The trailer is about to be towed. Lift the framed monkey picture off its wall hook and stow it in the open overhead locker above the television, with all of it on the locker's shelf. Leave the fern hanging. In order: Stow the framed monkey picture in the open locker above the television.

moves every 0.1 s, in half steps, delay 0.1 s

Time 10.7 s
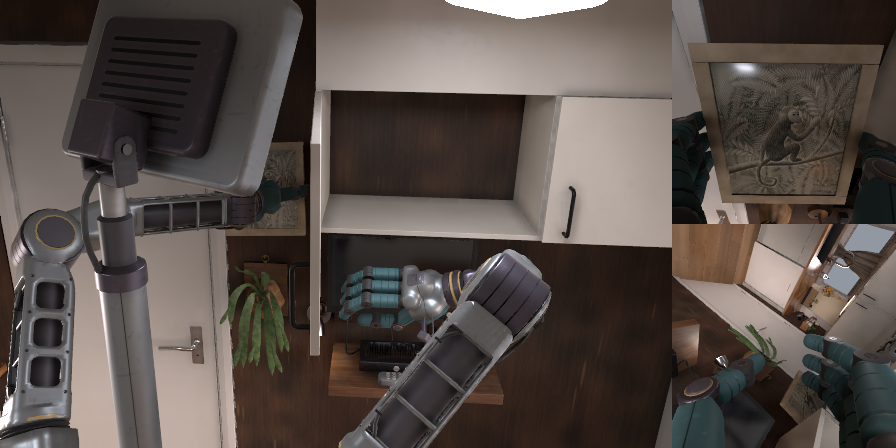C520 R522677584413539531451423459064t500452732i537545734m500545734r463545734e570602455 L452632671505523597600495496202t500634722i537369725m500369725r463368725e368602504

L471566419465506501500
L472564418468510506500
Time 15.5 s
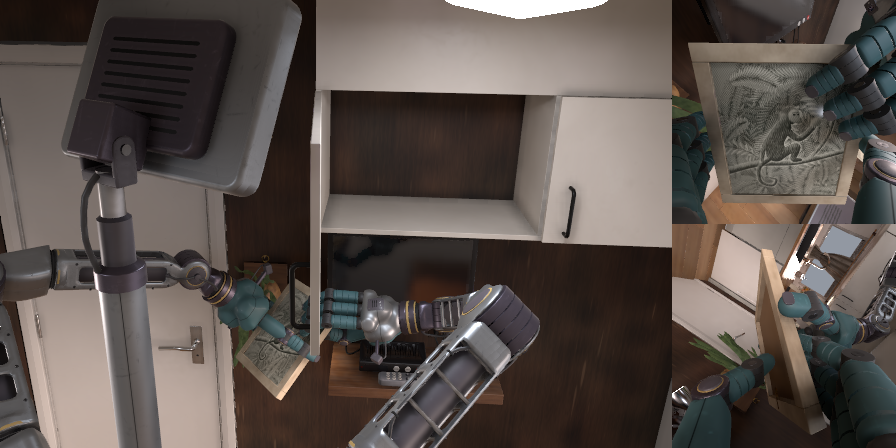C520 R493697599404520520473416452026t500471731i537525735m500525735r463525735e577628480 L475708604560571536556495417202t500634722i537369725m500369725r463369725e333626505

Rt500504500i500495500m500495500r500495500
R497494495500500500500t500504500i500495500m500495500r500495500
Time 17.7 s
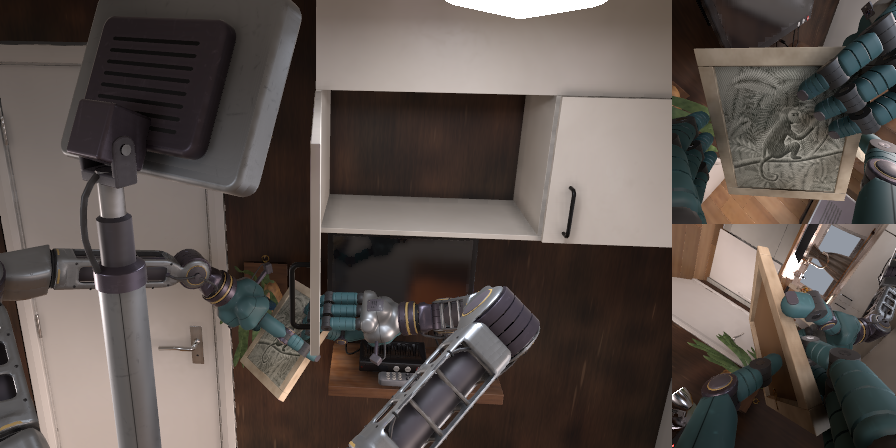C520 R493697598404520520473416453000t500482731i537511735m500511734r463511735e577628480 L474707603560571537556495417202t500636720i537368724m500368724r463367724e333626505

Lt500508493i500492494m500492494r500492494
Lt500511491i500489494m500489494r500489494
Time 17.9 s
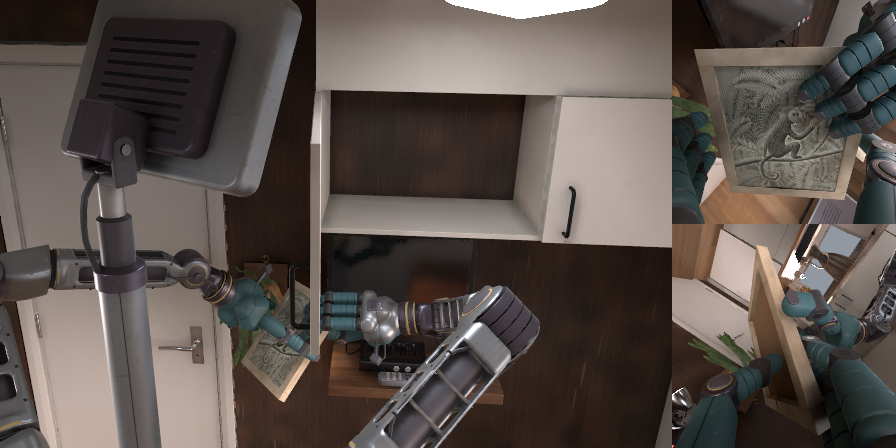C520 R493697598404520520473416453000t500482731i537511735m500511734r463511735e577628480 L474707603560571537556495417202t500638718i537365722m500365721r463365721e333626505

Lt500508494i500491495m500491495r500491495
hold
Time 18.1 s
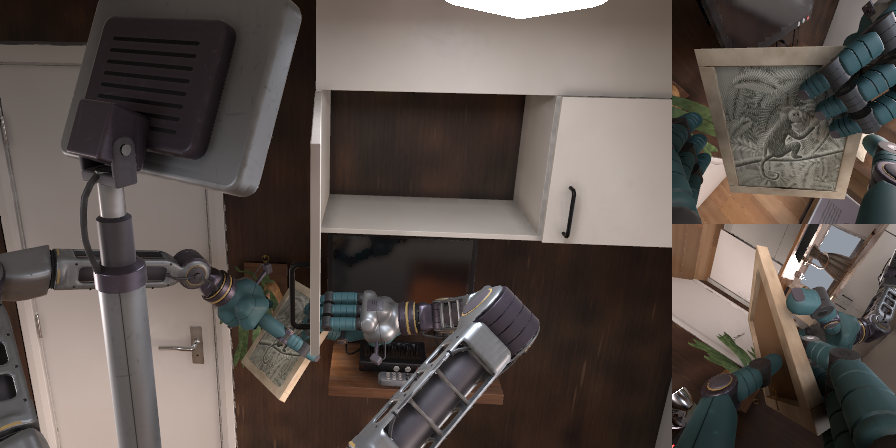C520 R493697598404520520472416453000t500482731i537511735m500511734r463511735e577628480 L474707603560571536556495417202t500644713i537359718m500359718r463358718e333626505

hold
L495496496i500499499m500499499
L491490494
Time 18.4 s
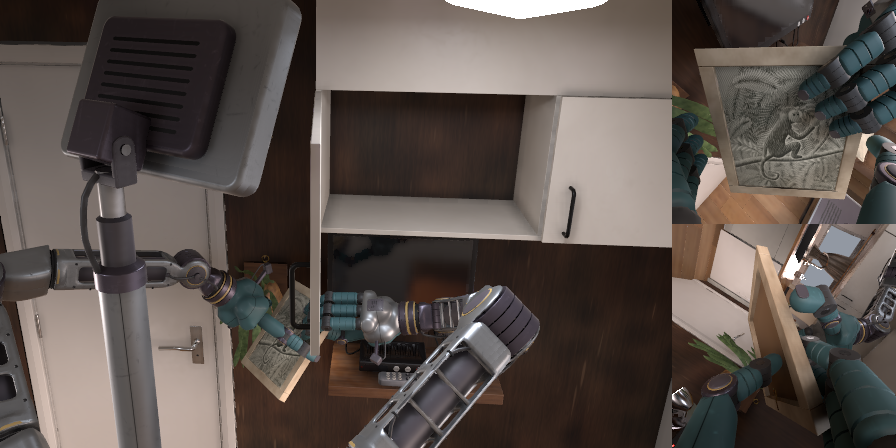C520 R493697598404520520472416453000t500482731i537511735m500511734r463511735e577628480 L474707603560571536556495417202t500647712i537356717m500356717r463356717e333626505

L483480487
R501492494 L468466480
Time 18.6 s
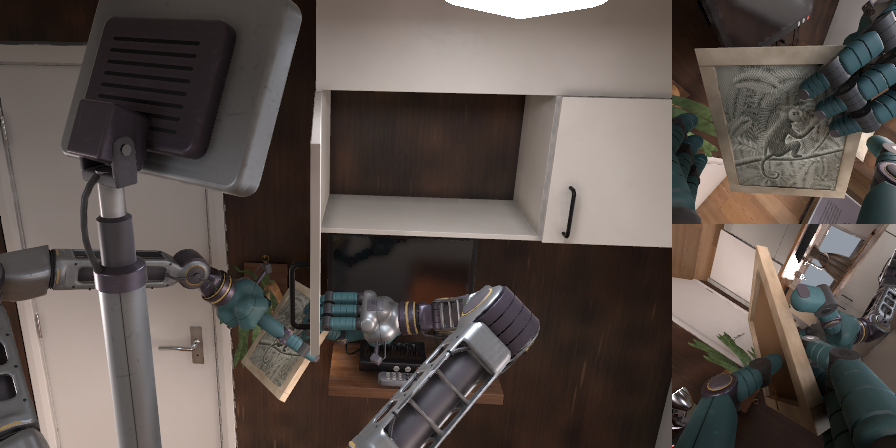C520 R493697598404520520473416453000t500482731i537511735m500511734r463511735e577628480 L474706603560571537556495417202t500647712i537356716m500356717r463356717e332625504

R510484486501504506500 L449448468
R525472475503508512500 L431438461
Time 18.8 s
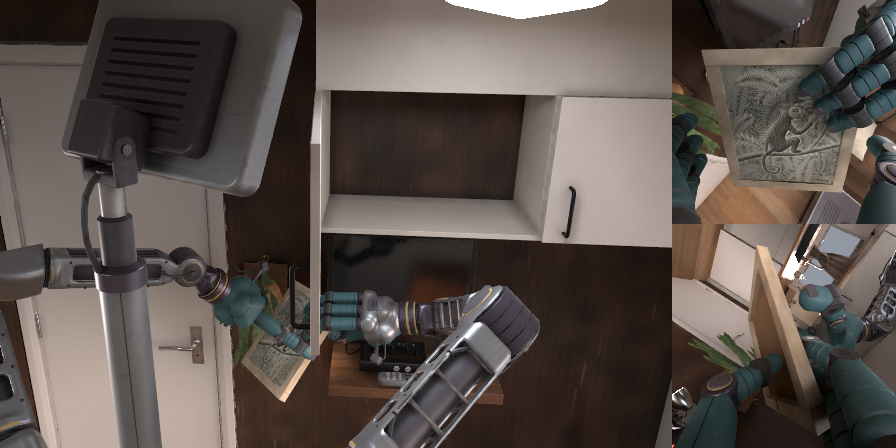C520 R494696598404520520473416453000t500482731i537511735m500511734r463511735e578628479 L470703601560571537556495417202t500647712i537356716m500356717r463356717e328623499

R543462459503512519500 L416444456
R560450448502514525500 L406458455
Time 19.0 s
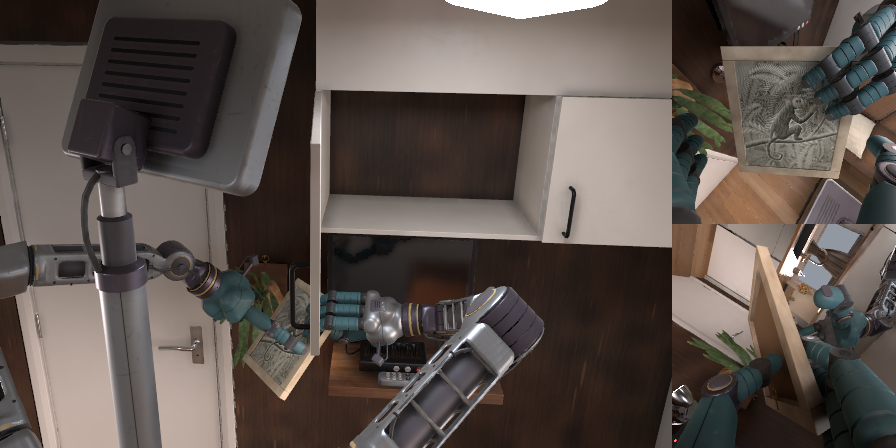C520 R496695596404517522474416453000t500482731i537511735m500511734r463511735e579627477 L464698598560571537556495418202t500647712i537356716m500356717r463356717e325622495

R568446443499516529500 L402472460
R570444439498518530500r500490495 L408482466
